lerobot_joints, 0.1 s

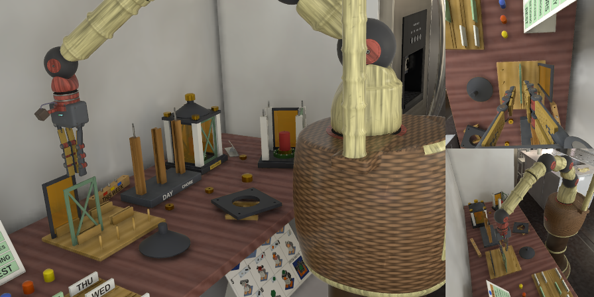R joints -27 44 23 59 0 53 114, 691 343 221, 0 0 -100, 100 5 0, 19. Torso joints 425. Base. Camera -476 1175 697, 60 -74 -31, -79 -61 -7
{"j1.pos": -27.3, "j2.pos": 44.2, "j3.pos": 22.9, "j4.pos": 59.1, "j5.pos": 0.2, "j6.pos": 53.4, "j7.pos": 114.2, "grip.pos": 14, "t1.pos": 424.6, "forward.pos": 0.0, "left.pos": 0.0, "turn_left.pos": 0.0}

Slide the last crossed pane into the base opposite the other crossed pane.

{"j1.pos": -27.2, "j2.pos": 45.0, "j3.pos": 23.0, "j4.pos": 58.8, "j5.pos": 0.2, "j6.pos": 52.9, "j7.pos": 114.1, "grip.pos": 14, "t1.pos": 424.6, "forward.pos": 0.1, "left.pos": 0.1, "turn_left.pos": 0.0}
